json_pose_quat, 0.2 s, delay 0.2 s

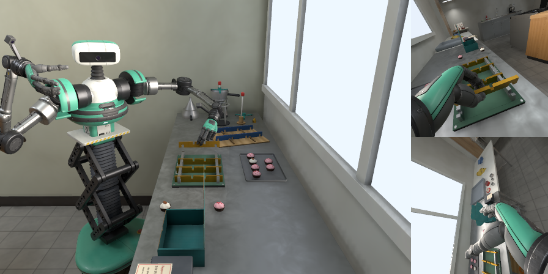R 426 -341 496, 68 73 -4, 66 -63 -40, 96, tips 15 -12 123, 21 106 124, 4 106 125, -13 107 122, -28 104 102. L 498 272 93, -16 -46 -88, -67 70 -25, 5, tips 14 -37 124, 23 -58 125, 6 -57 125, -10 -43 56, -22 -42 51. Base. Camera 1518 -777 660, -64 69 -35, 73 68 0
{"right": {"position": [0.426, -0.341, 0.496], "rotation": [0.401, -0.706, -0.149, -0.565], "gripper": 0.096, "thumb": [0.015, -0.012, 0.123], "index": [0.021, 0.106, 0.124], "middle": [0.004, 0.106, 0.125], "ring": [-0.013, 0.107, 0.122], "little": [-0.028, 0.104, 0.102]}, "left": {"position": [0.498, 0.272, 0.093], "rotation": [0.158, 0.333, -0.909, 0.193], "gripper": 0.005, "thumb": [0.014, -0.037, 0.124], "index": [0.023, -0.058, 0.125], "middle": [0.006, -0.057, 0.125], "ring": [-0.010, -0.043, 0.056], "little": [-0.022, -0.042, 0.051]}, "base": [0.000, 0.000, 0.000]}

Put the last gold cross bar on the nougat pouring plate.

{"right": {"position": [0.425, -0.341, 0.497]}, "left": {"position": [0.498, 0.271, 0.082], "rotation": [0.160, 0.327, -0.911, 0.193], "gripper": 0.000, "thumb": [0.016, -0.052, 0.119], "index": [0.022, -0.051, 0.123], "middle": [0.005, -0.049, 0.121], "ring": [-0.010, -0.044, 0.056], "little": [-0.021, -0.042, 0.051]}}
